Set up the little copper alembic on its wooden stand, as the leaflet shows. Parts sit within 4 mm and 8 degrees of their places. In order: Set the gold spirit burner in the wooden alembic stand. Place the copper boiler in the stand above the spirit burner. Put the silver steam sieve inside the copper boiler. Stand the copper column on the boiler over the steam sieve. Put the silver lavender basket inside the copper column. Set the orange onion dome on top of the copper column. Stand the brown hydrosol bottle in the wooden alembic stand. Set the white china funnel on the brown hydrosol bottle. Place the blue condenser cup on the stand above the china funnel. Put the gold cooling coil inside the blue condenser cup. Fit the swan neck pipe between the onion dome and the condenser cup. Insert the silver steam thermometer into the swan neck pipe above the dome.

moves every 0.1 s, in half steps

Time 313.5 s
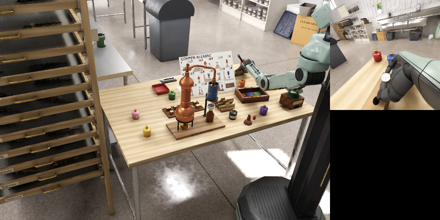C533 R654768824461571558583500556017t522530629i523580631m508553590r486548580e669724687

Rt500503500i500495500
Rt500499499i500499499
Rt501501499i501498499m500500498r500500498
Rt501502498i501497498m500499496r500500496
Rt501504499
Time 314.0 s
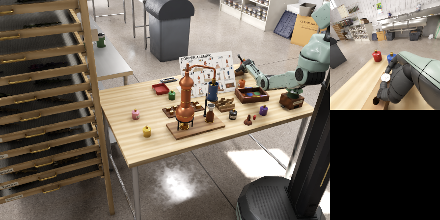C533 R654768824461571558583500556014t523531628i524578630m508552587r486548577e669724687

Rt500503499i500496499m500500496r500500496
Rm500500496r500500497
Rm500500496r500500497
Rm500500496r500501497
R500496500
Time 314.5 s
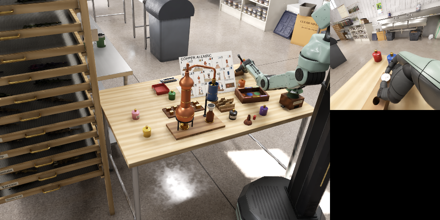C533 R654768824461571558583500556014t523532628i523578631m508552581r486549572e669724687

R500490500m500501497r500501497
R500480500
R501470498
R501470498
R500478500
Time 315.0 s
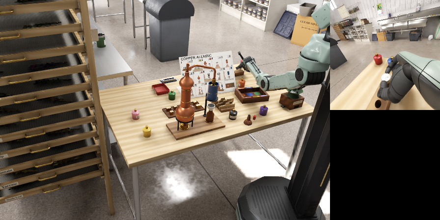C533 R654762824461571558583500556014t523532628i523578631m508553578r486550570e669725686

R500488500
hold
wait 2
R500494500
R500484500e498484499
R500474500e498472499
